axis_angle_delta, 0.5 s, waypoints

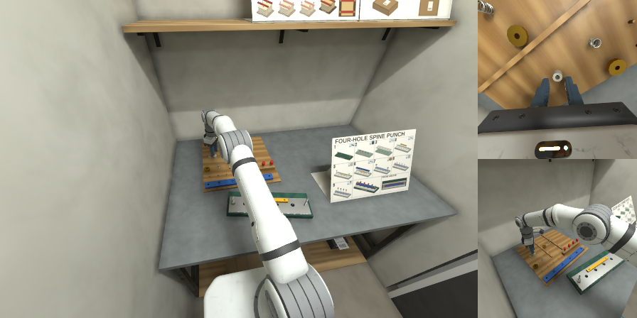R 788 143 55, -1 0 -100, -86 52 0, 28. Base. Camera 6 136 692, 73 -13 -67, -17 -98 0

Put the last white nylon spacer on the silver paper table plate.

position: -0.1 -0.1 -2.8; rotation: 0.14 -0.71 -0.69 0.1
base: 0.0 0.0 0.0
